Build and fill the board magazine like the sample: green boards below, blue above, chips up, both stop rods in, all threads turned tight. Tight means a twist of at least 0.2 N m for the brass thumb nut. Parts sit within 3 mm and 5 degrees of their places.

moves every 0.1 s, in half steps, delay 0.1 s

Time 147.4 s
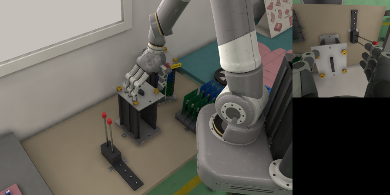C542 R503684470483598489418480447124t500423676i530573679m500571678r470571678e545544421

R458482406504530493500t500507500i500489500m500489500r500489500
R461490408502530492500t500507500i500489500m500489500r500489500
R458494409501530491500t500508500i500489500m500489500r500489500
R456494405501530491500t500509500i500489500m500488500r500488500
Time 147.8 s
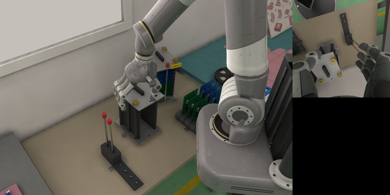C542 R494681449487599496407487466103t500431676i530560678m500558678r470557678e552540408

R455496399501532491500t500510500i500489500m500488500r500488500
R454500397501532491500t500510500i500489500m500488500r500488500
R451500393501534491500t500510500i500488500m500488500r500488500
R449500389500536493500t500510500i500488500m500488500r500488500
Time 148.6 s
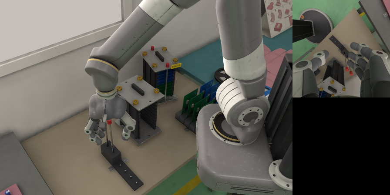C542 R473680404500600501401500512053t500453677i530532679m500529678r470528678e544541396

R489498475t500513499i500487499m500493499r500494499
Rt500513499i500494499m500494499r500494499
Rt500513500i500494500m500496500r500496500
Rt500513500
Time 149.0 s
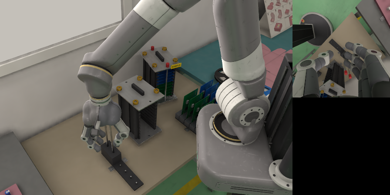C542 R471680399500600500401500513028t500467676i530519678m500519678r470519678e542542394

Rt500512500i500497500
Rt500502499i500498499m500498499r500498499
Rt500502500i500499500m500499500r500499500
Rt500502500i500499500m500499500 B496500503
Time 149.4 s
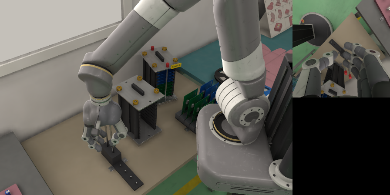C542 R471680400500600500401500513016t500477676i530516678m500516678r470516678e542542394

Rt500505499i500498500m500498500r500498500 B488500511
Rt500501500i500501500m500501500r500501500 B477500521
Rt500501500i500500499m500500499r500500499 B466499531
R504498498t500503499i500499499m500499499r500499499 B457498539
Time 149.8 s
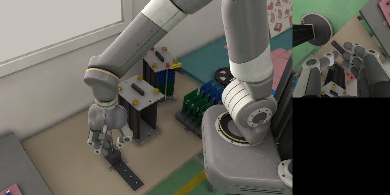C542 R478680394500600500400500509012t500479676i530516678m500515678r470515678e547542393

Rt500499500i500501500m500501500r500501500 B449498545
Rt500502499i500499500m500499500r500499500 B443497550
Rt500502499 B438497555
B435497557
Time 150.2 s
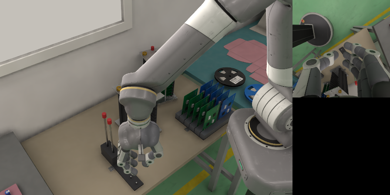C542 R503680376500600500400500494011t500480675i530515677m500515677r470515677e569542386

R502500501 B435497558
B436496558
Rt500501500 B438497555
B443497549
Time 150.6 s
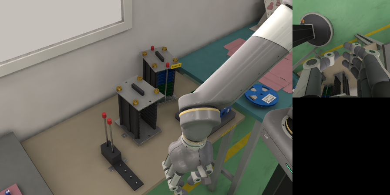C542 R537680361500600500403500476009t500482674i530514677m500514677r470514677e600542382

B450498544
B458498537
B467499529
R497500501 B477499520
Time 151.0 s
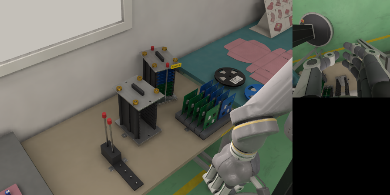C542 R563680354500600500407500464008t500483674i530514677m500514677r470514677e625542383

B488499511
R495502501 B497499502
B500499493
B500499485
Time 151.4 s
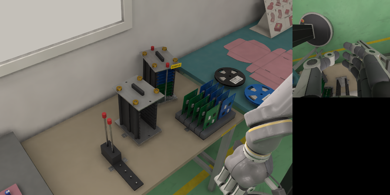C542 R568680354500600500408500462008t500483674i530514677m500514677r470514677e632542385

B500499477
B500499469
R499500502 B500499462
B500499455
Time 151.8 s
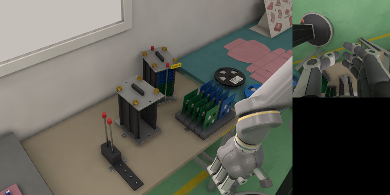C542 R564680362500600500405500469008t500483674i530514677m500514677r470514677e630542387

B500499449
B500499443
R499500502 B500499437
B500499432
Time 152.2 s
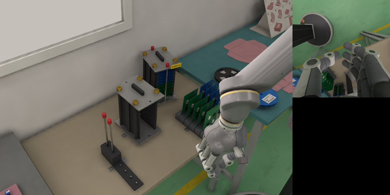C542 R557680380500600500401500485008t500483674i530514677m500514677r470514677e627542393

B500499428
B499499424
B499499422
B500499420
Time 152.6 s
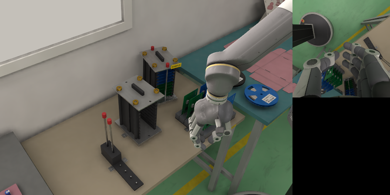C542 R554680406500600500400500508008t500483674i530514677m500514677r470514677e625542403

B500499418
B499499418
B499499419
B499499420
